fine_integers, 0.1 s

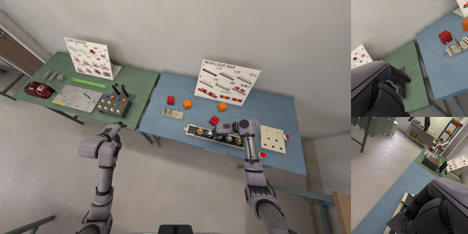R 430 -276 123, -6 9 -99, 24 97 8, 0, tips 15 42 124, 21 54 125, 5 53 125, -12 43 55, -28 40 51. L 400 309 231, 0 0 -100, -100 0 0, 96, tips 15 12 123, 26 -105 124, 5 -106 125, -16 -106 122, -40 -102 103. Base. Head 0 66. Camera 219 0 892, 41 0 -91, 0 -100 0
43045,-27637,12346,-3595,-30463,-1297,0,1528,4202,12431,2108,5445,12508,500,5301,12537,-1182,4324,5543,-2769,3992,5106,39999,30874,23133,22197,-22204,21,9600,1502,1200,12308,2592,-10546,12443,500,-10622,12529,-1612,-10633,12168,-3973,-10203,10318,0,0,0,8,11492

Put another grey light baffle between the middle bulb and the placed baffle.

41710,-28215,9451,-2912,-30313,-1497,0,2052,7221,10919,2006,3822,11797,500,3682,11575,-1166,4281,5582,-2750,4002,5107,40031,30942,23157,22216,-22208,2,9600,1500,1194,12310,2592,-10540,12445,500,-10616,12531,-1611,-10632,12168,-3972,-10201,10319,15,20,3,12,11492
